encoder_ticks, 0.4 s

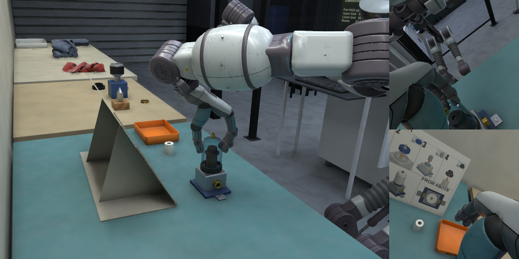R joints 120 45 -61 114 62 -97 60, 749 -146 1031, 0 0 -100, 100 0 0, 119, tips 21 -14 152, 30 130 154, 6 130 155. L joints 144 29 -115 70 137 -106 -131, 773 185 930, 0 1 -100, 98 19 0, 47, tips 20 -23 153, 33 -89 154, 8 -90 154. Torso joints 283. Camera 966 1044 1293, -15 -93 -34, -99 15 4
3416,2565,1350,3349,2754,940,2725,119,21,-14,152,30,130,154,6,130,155,3688,2377,740,2847,3609,837,559,47,20,-23,153,33,-89,154,8,-90,154,283

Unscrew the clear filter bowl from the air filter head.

3420,2564,1352,3349,2756,936,2726,119,21,-14,152,30,130,154,6,130,155,3691,2523,782,2965,3662,1140,1056,32,25,-52,147,32,-75,151,8,-76,150,280
